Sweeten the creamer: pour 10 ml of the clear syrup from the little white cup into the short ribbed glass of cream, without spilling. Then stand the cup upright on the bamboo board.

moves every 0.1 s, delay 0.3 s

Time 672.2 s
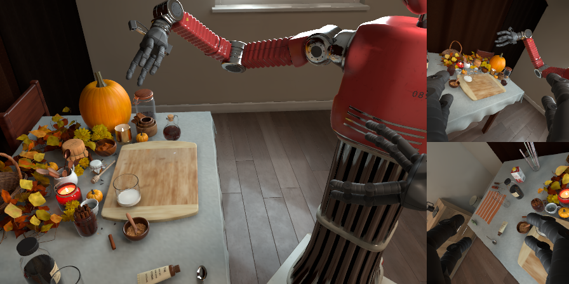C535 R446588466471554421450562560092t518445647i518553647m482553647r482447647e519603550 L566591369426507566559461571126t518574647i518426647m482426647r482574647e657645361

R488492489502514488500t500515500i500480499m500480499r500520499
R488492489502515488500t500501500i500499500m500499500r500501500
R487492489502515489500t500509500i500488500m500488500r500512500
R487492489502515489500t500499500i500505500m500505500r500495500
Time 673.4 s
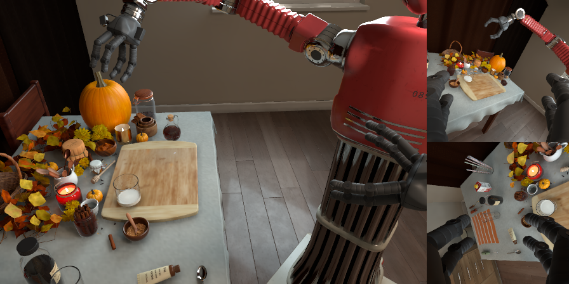C535 R429581452461578450531562572073t518455647i518545647m482545647r482455647e513546535 L566591369425507566559461571126t518574647i518426647m482426647r482574647e657645361

R487492489502518493500t500510499i500487498m500487498r500513498
R487493489502518494500t500502500i500498500m500498500r500502500
R487493489501518494500t500501500i500499500m500499500r500501500
R487493490501518495500t500500501i500502501m500502501r500498501
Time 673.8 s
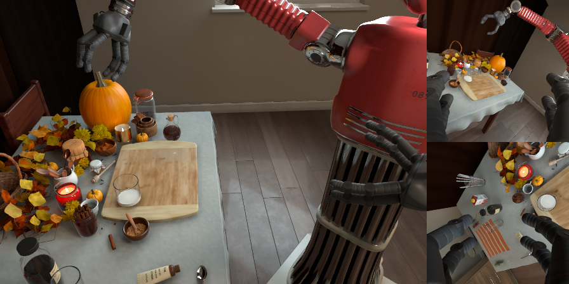C535 R423578448459583462555556562059t518462646i518537646m482537646r482463646e511536521 L566591369425507566559461571126t518574647i518426647m482426647r482574647e657645361

R487492490501518496500
R488492490501518496500
R490493490500516497500
R491495492500513498500
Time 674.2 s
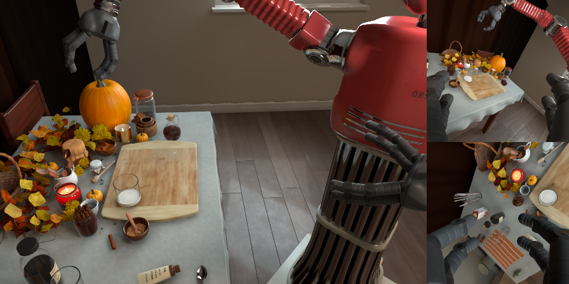C535 R417576443457587475574549546055t518464647i518536647m482536647r482464647e510532504 L566591369425507566559461571126t518574647i518426647m482426647r482574647e657645361

R493496495501510499500
R495496496501507499500
R498497498500505499500
hold
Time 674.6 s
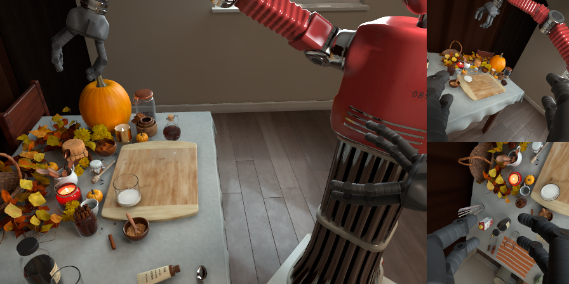C535 R413574440457589484584546530054t518465647i518535647m482535647r482465647e509534490 L566591368426507566559461571126t518574647i518426647m482426647r482574647e657645361

R500498501
hold
hold
hold
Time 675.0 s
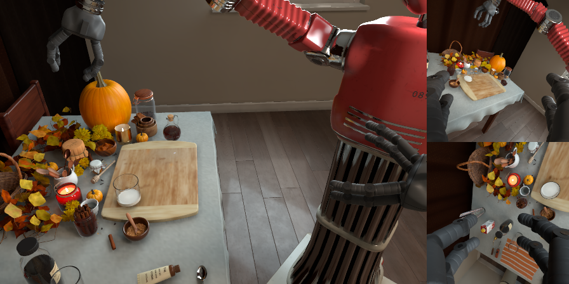C535 R412574439457589486585545527054t518465647i518535647m482535647r482465647e508535486 L566591369426507566559461571126t518574647i518426647m482426647r482574647e657645361

hold
R501498502
R501497502
R501497502
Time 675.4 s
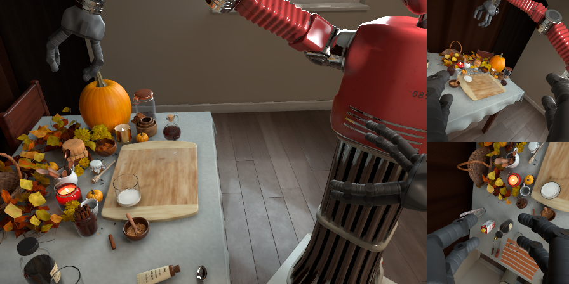C535 R412574439457589486585545527054t518465647i518535647m482535647r482465647e508535486 L566591368426507566559461571126t518574647i518426647m482426647r482574647e657645361

hold
hold
R501498501
hold
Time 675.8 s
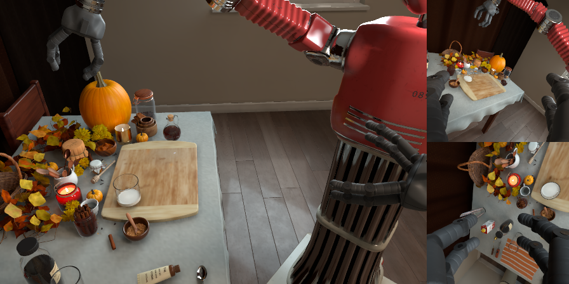C535 R412573440457589486585545527054t518465647i518535647m482535647r482465647e509535486 L566591368426507566559461571126t518574647i518426647m482426647r482574647e657645361

R501500501 L501501501
R501504501e500505501 L501504501e505504496
R500508501e500509500 L500508500e507507493
R500512500e500512499 L500511500e506511493
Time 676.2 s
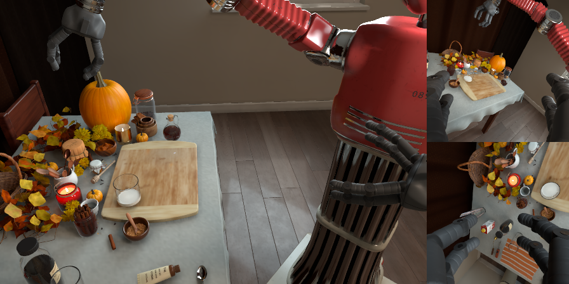C535 R412573440457589486585545527054t518465647i518535647m482535647r482465647e509535486 L566591368426507566559461571126t518574647i518426647m482426647r482574647e657646362

R500514500e500513500 L500515500e506514494
R501518500e500516501 L501518501e506518495
R501521501e500516502 L501521501e506520496
R501525501e500517502 L501525501e507522497
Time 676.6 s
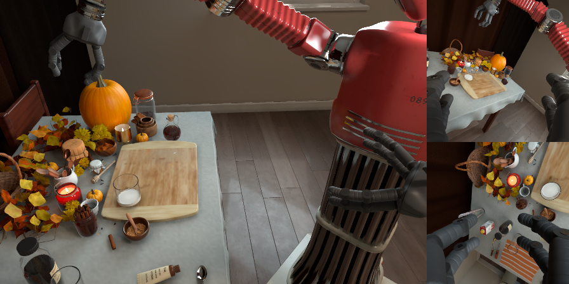C535 R412579439457589486585545527054t518465647i518535647m482535647r482465647e509540486 L566597368426507566559461571126t518574647i518426647m482426647r482574647e660650359

R500523500e500518502 L500524500e506522497
R501522500e499519501 L501522500e504522496
R500520501e499518501 L501519501e502521496
R501520501501500500500e499519501 L501520501e502521496
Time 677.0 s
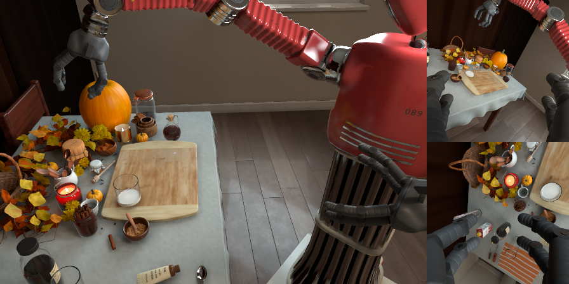C535 R412590439457589486585545527054t518465647i518535647m482535647r482465647e508547487 L566607368426507566559461571126t518574647i518426647m482426647r482574647e662659357

R501520501e499519501 L500520501e502522496
R501520500e499518501 L500520500e502522496
R500521501e499518501 L501522500e502522497
R500519501e499517501 L501519501e502521497
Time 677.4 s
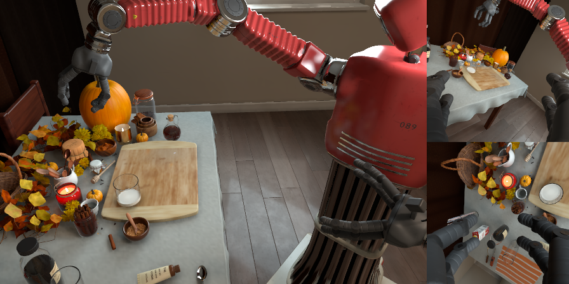C535 R412599439457589487585545527054t518465647i518535647m482535647r482465647e508555488 L566616368426507566559461571126t518574647i518426647m482426647r482574647e663668356

R501518501e499517501 L501518501e501520496
R501520500e499518502 L500519501e501521496
R500520500e499518502 L500520500501500499500e501522496
R500519501e499518501 L500520500e501522496
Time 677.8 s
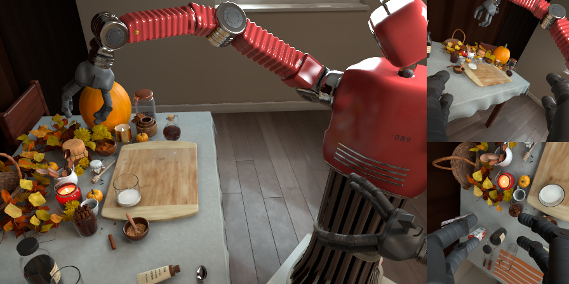C535 R412608439457589487585545527054t518465647i518535647m482535647r482465647e508562488 L566625368426507566559461571126t518574647i518426647m482426647r482574647e664677354

R501520501e499518502 L501520500500500500500e502522497
R501521501e499519502 L501521501e502523497
R500519500e499518501 L500519501e501522496
R501519500e499518500 L501519501e500522496
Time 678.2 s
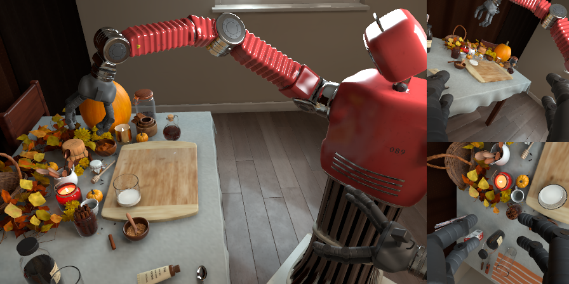C535 R412617439457589487585545527054t518465647i518535647m482535647r482465647e507570489 L566635368426507566559460570126t518574647i518426647m482426647r482574647e665686352

R501519500e499518501 L501519500e501522496
R501520501e499519502 L501520501e501523496
R500521501e498519502 L500521501e501523496
R500519501e499518501 L500519500e500522496
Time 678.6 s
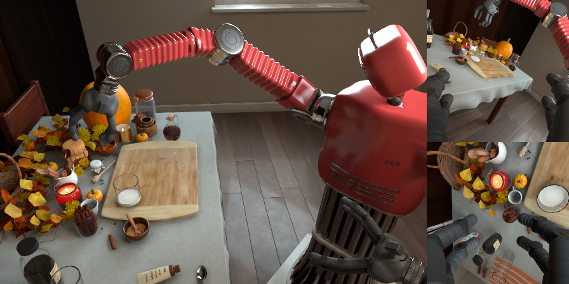C535 R412626439457589487585545527054t518465647i518535647m482535647r482465647e507577490 L566643368426507566559461570126t518574647i518426647m482426647r482574647e665695351

R501519501e499518501 L501520500e501523496
R501521501e498519501 L501521501e501524496
R501521501e498519502 L501521501e501524496
R501521501e498519502 L501520501e501523496
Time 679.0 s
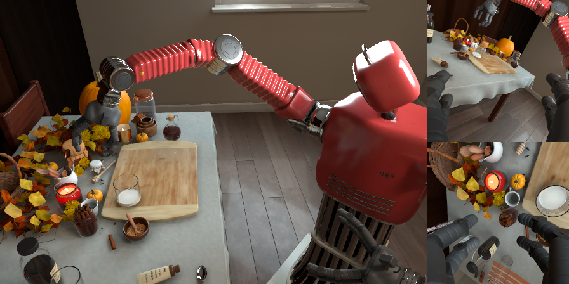C535 R412635439457589487585545527054t518465647i518535647m482535647r482465647e507585490 L566653368426507566559461570126t518574647i518426647m482426647r482574647e665705349

R501520501e498519501 L501520500e501523496
R500519501e498518501 L500520500e501522496
R501518501e499518501 L501518501e500521495
R501519501e499519501 L501520501e501523495
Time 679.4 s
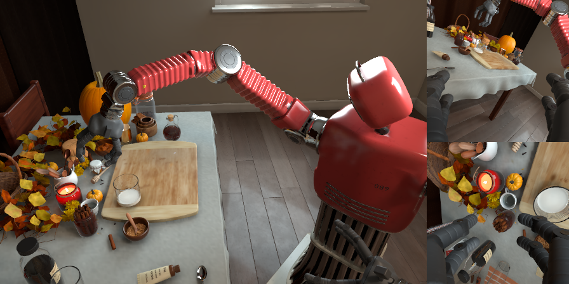C535 R412645439457589487585545527054t518465647i518535647m482535647r482465647e506593491 L566662368426507566559461570126t518574647i518426647m482426647r482574647e665715347

R501518500e499518501 L500519501e500522495
R501519501e499519502 L501519501e500522495
R501518501e499518502 L501518501e500522495
R501516501e499518501 L501517501e500521494
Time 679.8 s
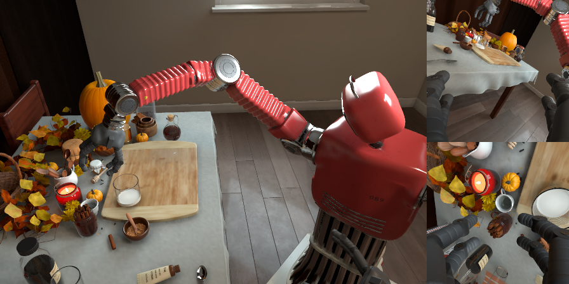C535 R412654439457589487585545527054t518465647i518535647m482535647r482465647e506601492 L566671368426507566559460570126t518574647i518426647m482426647r482574647e666724345

R501513501e500517501 L501514501e499519492
R501510502e501514501 L501510501e499516492
R501506502e501509501 L501506501e500510494
R501501501499500500500e501504501 L501503501499500501500e501505497
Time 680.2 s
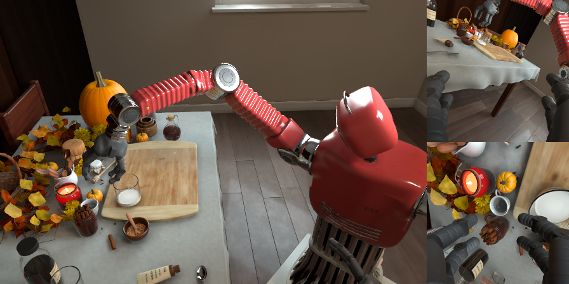C535 R412661439457589487585545527054t518465647i518535647m482535647r482465647e506608493 L566679368426507566559460570126t518574647i518426647m482426647r482574647e665733342

R502498501 L501500501e502501499
hold
hold
hold
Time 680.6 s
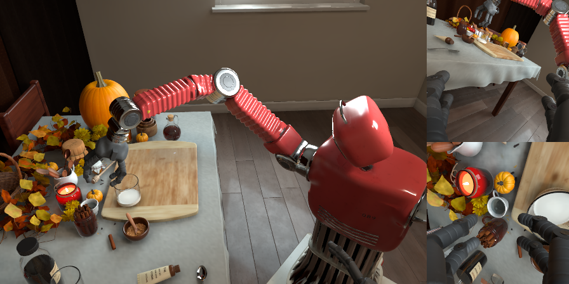C535 R412663440457589486585545527054t518465647i518535647m482535647r482465647e506611493 L566681369425507566559462571126t518574647i518426647m482426647r482574647e665736340

hold
R494501499501500499500e492508495
R488504497501500496500e484516488
R481511495502500493500e478523476
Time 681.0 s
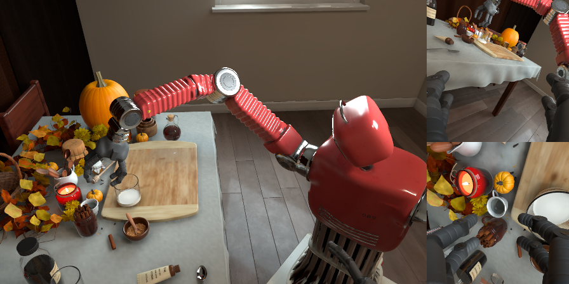C535 R412663440457589486585545527054t518465647i518535647m482535647r482465647e506610493 L566681368425507566559462571126t518574647i518426647m482426647r482574647e666735340

R478514495503500492500
R481517495503500492500
R485519496502501493500
R490516498502501495500
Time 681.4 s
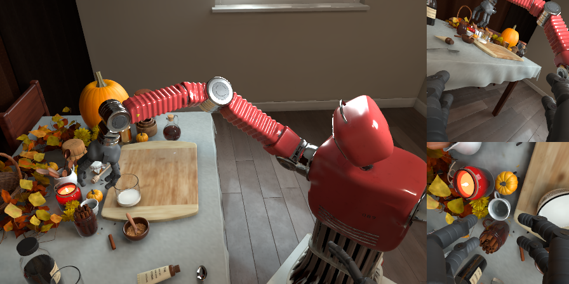C535 R405667438465593489589537528054t518465647i518535647m482535647r482465647e498619483 L566681368425507566559462571126t518574647i518426647m482426647r482574647e666735340

R494512498502500496500
R498506499
hold
hold
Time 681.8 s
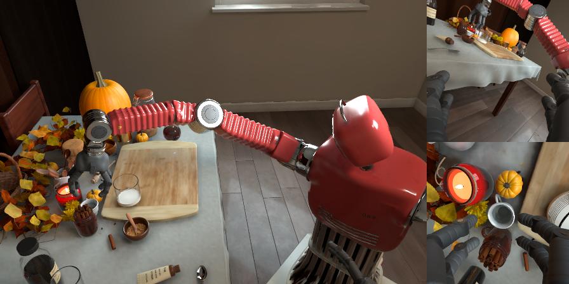C535 R401675437474596492592527528054t518465647i518535647m482535647r482465647e492630471 L566681368425507566559462571126t518574647i518426647m482426647r482574647e666735340

hold
hold
hold
R499504501500500499500
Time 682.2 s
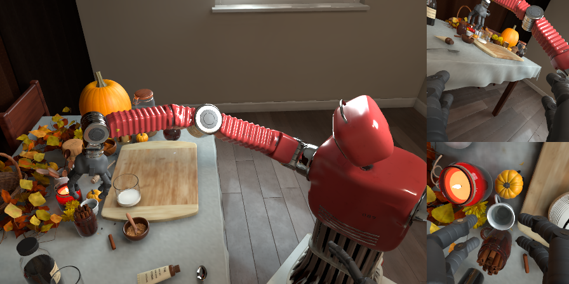C535 R401675436474596493592527529054t518465647i518535647m482535647r482465647e492631471 L566681368425507566559462571126t518574647i518426647m482426647r482574647e666735340

R498510500500500498500
R497517499500500497500
R497519499500500497500
R498520499
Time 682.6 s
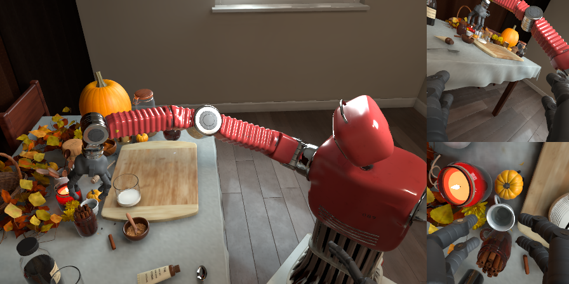C535 R400678436475597493592526529054t518465647i518535647m482535647r482465647e491633469 L566681368425507566559462571126t518574647i518426647m482426647r482574647e666735340

R499517500500500499500
R499512501500501499500
R499511500
R499509499
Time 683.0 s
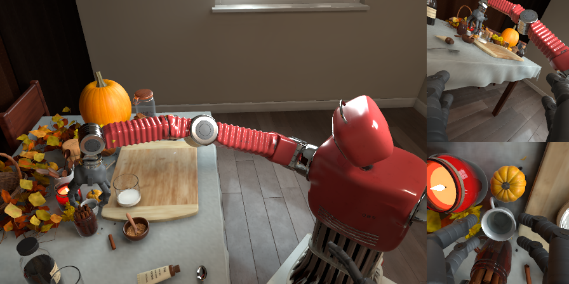C535 R399686436478597493593523529054t518465647i518535647m482535647r482465647e489638467 L566681368425507566559462571126t518574647i518426647m482426647r482574647e666735340

R500504501
hold
R500500501
hold
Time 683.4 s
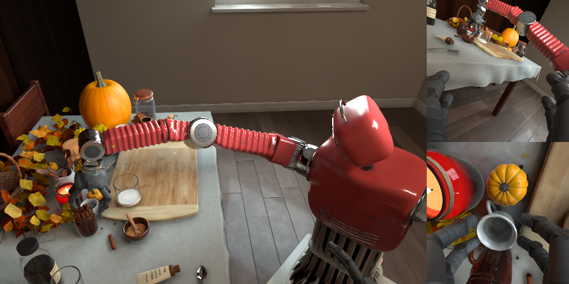C535 R399690436479598493593522528054t518465647i518535647m482535647r482465647e488640467 L566681368425507566559462571126t518574647i518426647m482426647r482574647e666735340

hold
hold
hold
hold
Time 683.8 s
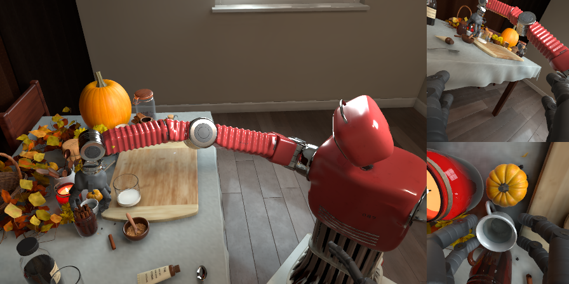C535 R399690436479598493593522528054t518465647i518535647m482535646r482465647e488640467 L566681368425507566559462571126t518574647i518426647m482426647r482574647e666735340

hold
hold
Rt500504500i500497500m500497501r500503500
Rt500505500i500495500m500495500r500505500
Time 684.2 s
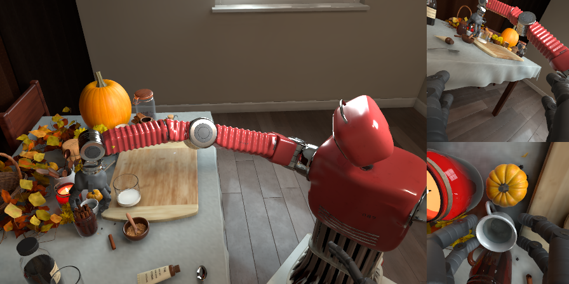C535 R399690436479598493593522528054t518465647i518535647m482534646r482465647e488640467 L566681368425507566559462571126t518574647i518426647m482426647r482574647e666735340

Rt500506500i500495500r500505500
Rt500506500i500495500m500495500r500505500
Rt500500499i500495500m500495500r500505500
Rt500498500i500495500m500495500r500505500
